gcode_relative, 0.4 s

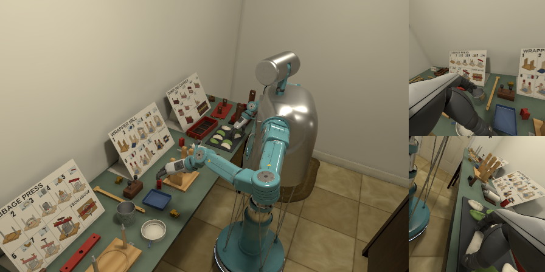R 206 -403 25, 0 0 -100, 73 68 0, 60, tips 15 10 124, 22 83 125, 4 87 125. L 449 346 276, 25 -44 -86, -87 -49 0, 96, tips 15 12 123, 21 -106 124, 4 -106 125. Base. Camera 176 1323 1175, 12 -82 -56, -98 -19 7

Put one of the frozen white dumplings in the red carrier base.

T1 G91 G1 X3.6 Y4.4 Z0.3 A0.0 B0.1 C-16.8 S45.2
